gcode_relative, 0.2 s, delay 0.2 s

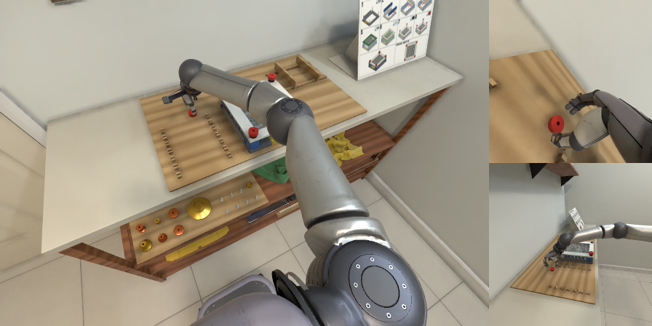R 708 -122 926, 0 0 -100, 100 0 0, 44, tips 13 11 104, 20 67 105, 5 68 105, -8 34 55. Base. Head -27 56. Camera 116 -33 1416, 50 -25 -83, -45 -89 0

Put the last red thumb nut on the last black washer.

G91 G1 X-0.3 Y0.2 Z-1.3
